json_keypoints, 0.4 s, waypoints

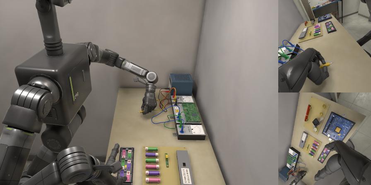R 302 -264 252, 19 94 -29, 23 -33 -92, 96, tips 15 -12 123, 21 106 124, 4 106 125, -13 107 122, -28 104 102. L 296 317 31, -31 -11 -95, -35 94 1, 0, tips 17 -35 106, 19 -55 108, 7 -45 63, -10 -41 57, -22 -41 52. Base. Camera 441 -748 835, -13 84 -52, 99 16 1
{"right": {"points": [279.2, -376.1, 286.9, 288.4, -244.3, 304.9, 314.8, -282.7, 198.6], "thumb": [14.9, -12.0, 123.1], "index": [21.1, 105.6, 124.2], "middle": [4.0, 106.3, 125.3], "ring": [-12.5, 106.7, 121.6], "little": [-28.2, 104.4, 102.2]}, "left": {"points": [332.8, 330.5, 144.8, 292.4, 326.9, 31.4, 299.5, 308.1, 31.2], "thumb": [17.5, -34.7, 106.1], "index": [18.7, -54.9, 108.2], "middle": [6.7, -44.6, 63.4], "ring": [-10.0, -41.5, 57.3], "little": [-21.6, -41.2, 51.6]}, "base": [0.0, 0.0, 0.000]}

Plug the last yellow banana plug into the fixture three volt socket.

{"right": {"points": [279.0, -376.4, 286.9, 288.2, -244.6, 304.8, 314.7, -283.1, 198.6]}, "left": {"points": [352.4, 329.0, 197.3, 365.6, 343.4, 78.5, 371.3, 324.3, 78.4], "thumb": [18.3, -41.1, 103.1], "index": [19.7, -48.3, 104.7], "middle": [6.7, -44.1, 63.8], "ring": [-10.0, -42.8, 55.9], "little": [-21.5, -41.7, 51.0]}}
